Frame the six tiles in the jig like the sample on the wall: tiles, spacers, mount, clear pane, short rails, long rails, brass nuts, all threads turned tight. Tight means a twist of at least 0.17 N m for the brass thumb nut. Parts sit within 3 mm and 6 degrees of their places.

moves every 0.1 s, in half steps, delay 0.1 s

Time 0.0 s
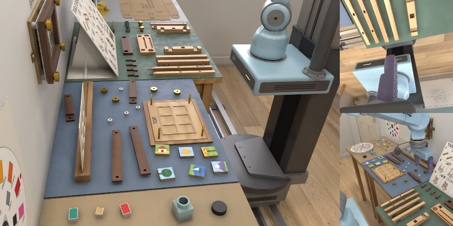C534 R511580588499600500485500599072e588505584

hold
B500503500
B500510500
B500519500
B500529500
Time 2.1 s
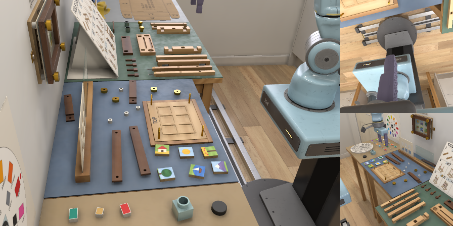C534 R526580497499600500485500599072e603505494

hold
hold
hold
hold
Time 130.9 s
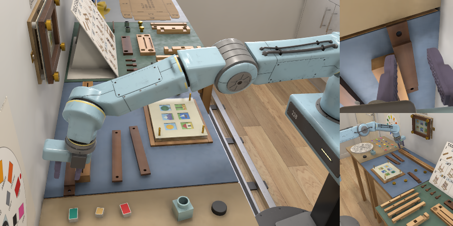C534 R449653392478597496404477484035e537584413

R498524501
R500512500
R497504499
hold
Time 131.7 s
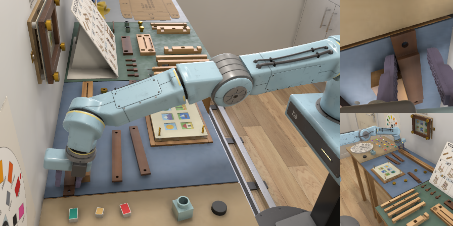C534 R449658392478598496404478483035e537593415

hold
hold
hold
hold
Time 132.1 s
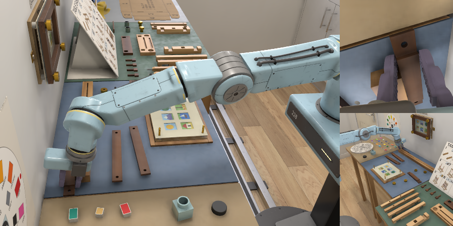C534 R449658392478597495404478484026e537592415

hold
hold
R500490500
R502476499
R505452502502504499500
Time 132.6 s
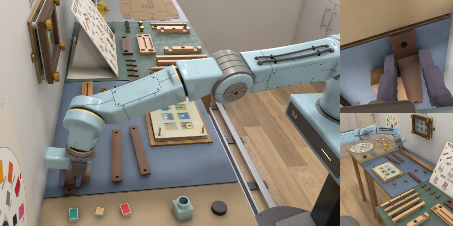C534 R449657392478597495404478484026e537591415

R509436507502508499500
R523438519500518500500
R533450528500526500500
R542462535499532498500
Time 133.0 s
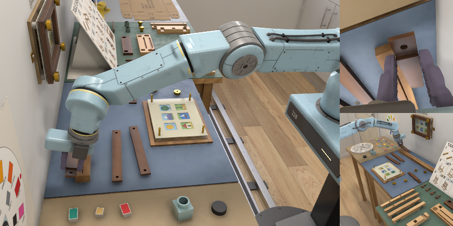C534 R451645395477597497403476492027e539574413

R556478547500544496500
R566492557500556496500
R573496563500562500500
R560496553500552500500
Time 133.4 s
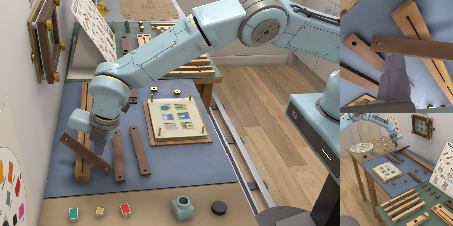C534 R464641405478597504406478525000e545554410

R530498527
R505502507502506499500
hold
hold
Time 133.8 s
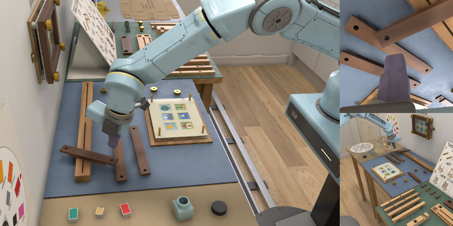C534 R470640410479597508412478541000e549546408

R500500500
hold
R502500499503496501538
R507502501519478505500
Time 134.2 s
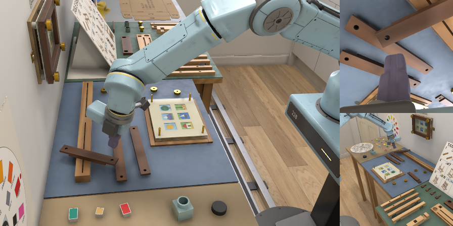C534 R470640410479597509412477541000e549547407

R516504502536456509500
R520504501543446511500
R518502501546444512500
R515502500546444512500
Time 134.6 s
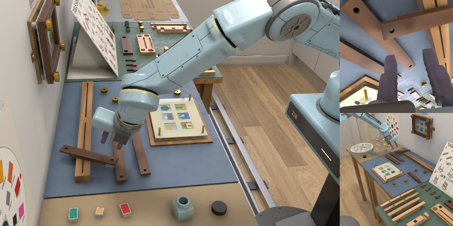C534 R473641411467591525406465504037e554546399

R516502498546442512500
R517504500546444512500
R519504499546444512500
R516502496546444512500
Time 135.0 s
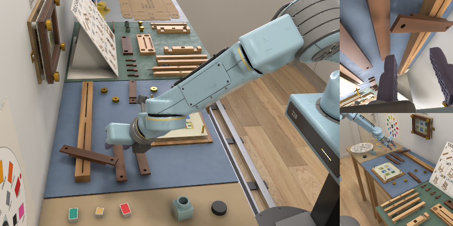C534 R477642410446576536419466452038e564549383

R516502496546444512500
R517504493546444512500
R513504495544446512500
R494512500539454510500e541614453
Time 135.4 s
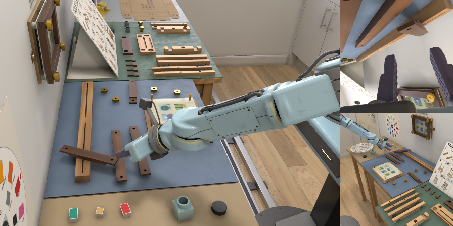C534 R481643409426559532451484415038e577564365

R476522505530462510500e508602484
R465526510517478504500e486572503
R467522509e479542511
R479512506e484516509
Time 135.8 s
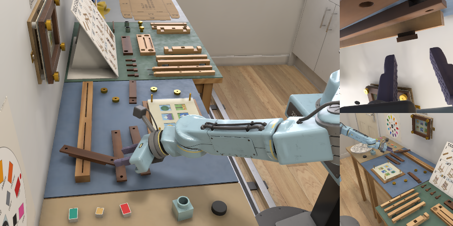C534 R475647410417550524472499404038e581585359

Re493504503
hold
hold
R484512504501500502500
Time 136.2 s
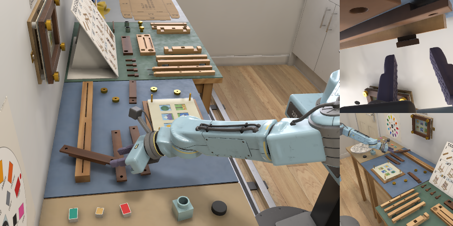C534 R474648411417550524472499404038e579587360

R469520508
R467520509498502501500
R474514506
R478512505
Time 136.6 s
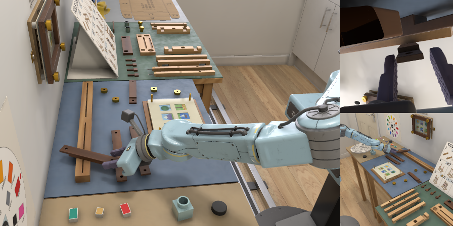C534 R468651412416549524471498404038e575591363

R483510505
R490506502
R497502497
hold
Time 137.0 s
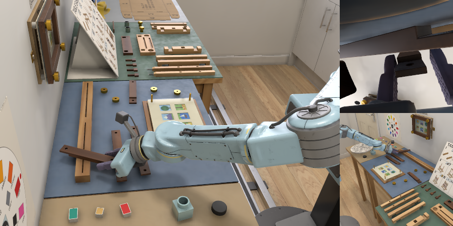C534 R465653413416549524471498404038e572592365

hold
R500500500500500500481
hold
hold
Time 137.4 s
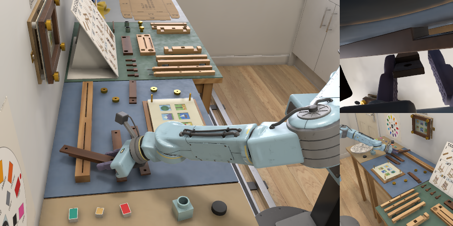C534 R465653413416549524471498404032e572593365

hold
hold
hold
R500500500500500500490
hold
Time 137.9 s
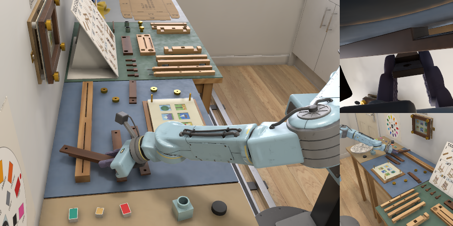C534 R465653413416549524471498404026e572593365

hold
hold
hold
R500474500
R501446502
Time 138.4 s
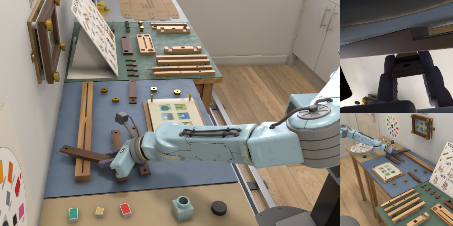C534 R465653413416549524471498404025e572593365

R506438509
R515440520
R527444541
R542448561
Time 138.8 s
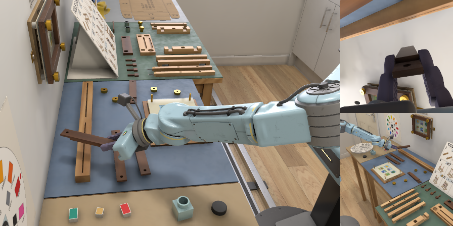C534 R467639416416549524472498404025e573581365

R550456577499500503500e501462504
R553460582495502504500e492464512
R552468585487504505500e482466520
R550476587480504508500
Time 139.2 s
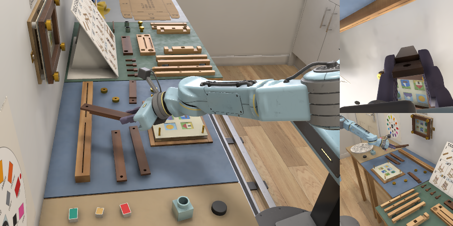C534 R478630433415548523471495404025e573572366

R549484590469506515500
R549488595461508520500
R546496593453508523500
R544500592448508525500
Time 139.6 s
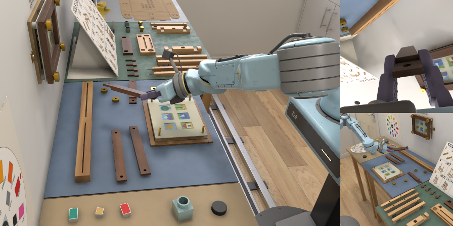C534 R490626453411542516469468411025e563564377

R542500593446510526500
R540500589448510525500e426480638
R539500586450508525500e436488645
R537502582453506523500
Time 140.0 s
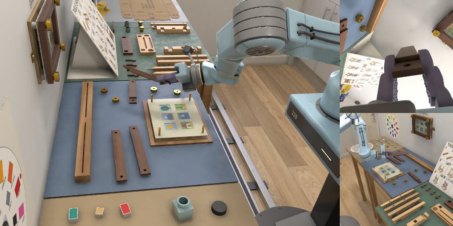C534 R499626473404528509473430433025e546557404

R537502580453508523500
R537500580453508523500
R539500579453506521500
R538500573453504521500
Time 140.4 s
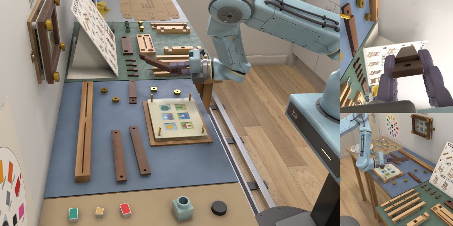C534 R507626488401515508483410459025e538553440

R539502569450502520500
R539504560447498519500
R540506551445494520500
R540508540445492520500
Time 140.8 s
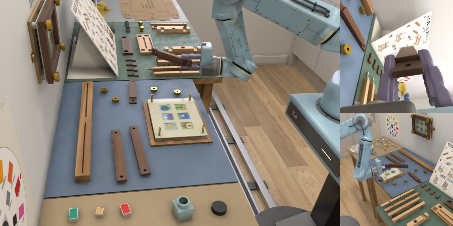C534 R517627505400500505500400501025e543552477

R539510532445490518500
R540510525445486518500
R539510523443484519500e583530620
R540510518443482519500e595534617
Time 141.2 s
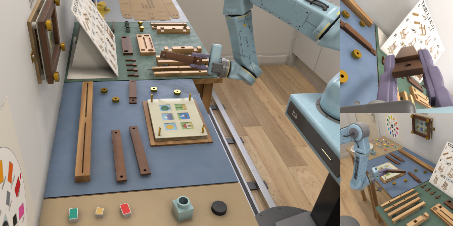C534 R525629511401487499512410543025e557556505

R540510514445482518500e596540604
R537510511445482518500e586546584
R538512515445480518500e583552572
R540514514445480518500e587556566
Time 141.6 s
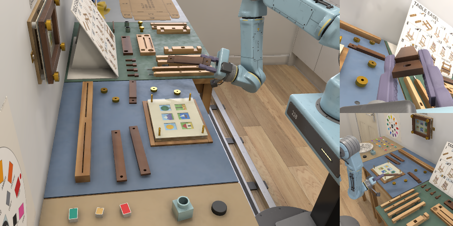C534 R534631515404471495515439578025e577565528

R540512514445482518500
R538516515445482518500
R534522514447482517500
R522534513454484514500
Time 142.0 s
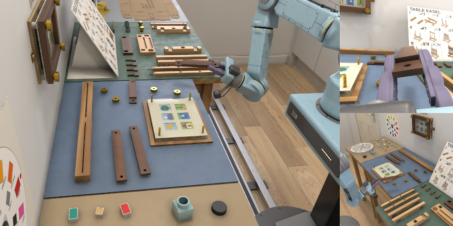C534 R543635518410456497508478597025e595578540

R508546510466488512500
R493554505481494506500
R486554502
R482550499
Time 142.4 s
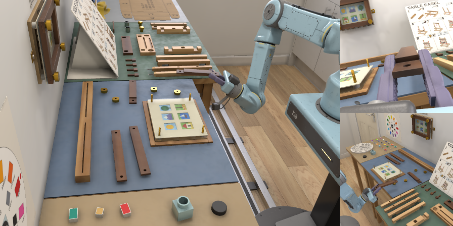C534 R544645520414449501501500600025e603594543

R483542500500500500500
R490526502e486520493
hold
hold
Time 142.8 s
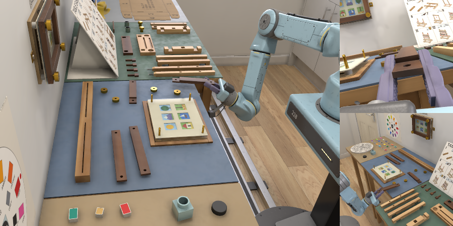C534 R541652520414449501501500600025e601602541

hold
R494512500499500498500
R489522500
R489522500
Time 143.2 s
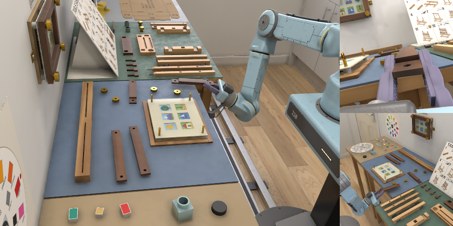C534 R540654520414450501501500600025e600603541

R494518500
R497514499
R500510500
R500506500
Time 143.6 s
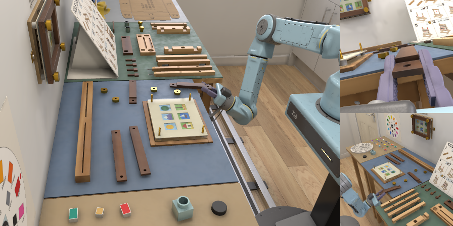C534 R539658520413450501501500600025e599606540

hold
hold
hold
R500500500499500498513
hold
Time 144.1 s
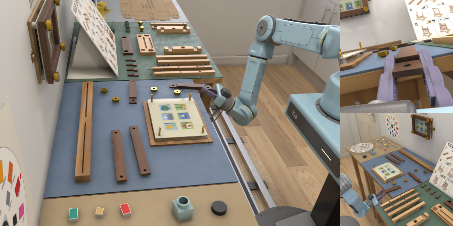C534 R539658520413450501501500600026e599607540

hold
hold
hold
R503500497
R505498496500500496500
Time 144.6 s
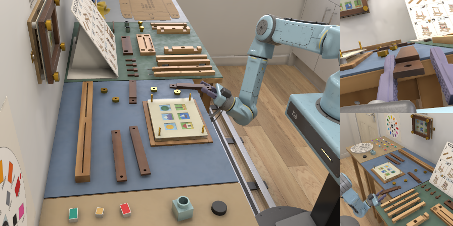C534 R539658520413451501501500600039e599607540

R503490497501500470500
R499480498501500444500
R500476500500502431500
R503480501499506429500e418350451
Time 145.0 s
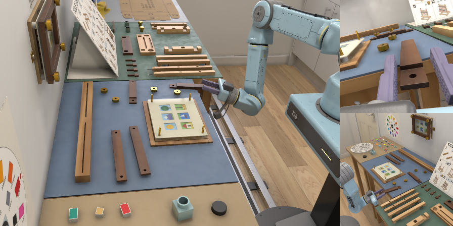C534 R539655519403477501501500600039e593593539

R501484502499518434500e421360439
R496486501499530440500e434380432
R496490501499542444500e437394424
R496494501501550448500
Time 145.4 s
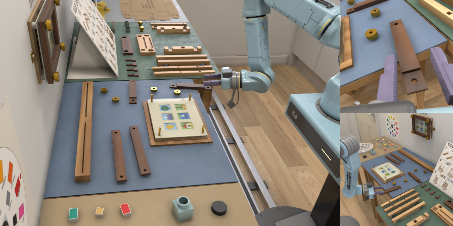C534 R539652520405525518519498598039e577563528

R496494501503550449500
R498494501502548447500
R497494497499538451500
R497496497496528454497e481430417
